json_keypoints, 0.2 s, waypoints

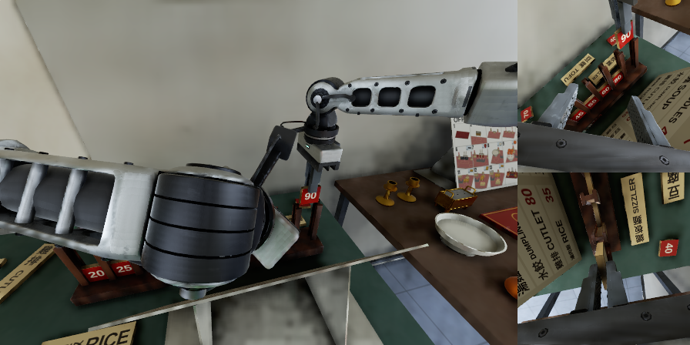R 494 -229 219, 1 0 -100, 100 1 1, 9. L 367 -82 277, 69 -37 -63, -70 -58 -42, 66. Base. Camera 128 -19 498, 84 -18 -51, -21 -98 0
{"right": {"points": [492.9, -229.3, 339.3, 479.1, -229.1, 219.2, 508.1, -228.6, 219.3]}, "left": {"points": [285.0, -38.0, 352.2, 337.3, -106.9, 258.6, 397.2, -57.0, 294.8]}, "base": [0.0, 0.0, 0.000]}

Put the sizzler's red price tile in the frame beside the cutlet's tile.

{"right": {"points": [493.0, -229.3, 328.2, 483.6, -229.0, 208.2, 503.6, -228.7, 208.3]}, "left": {"points": [285.0, -38.0, 352.1, 337.4, -107.0, 258.6, 397.2, -57.0, 294.7]}}
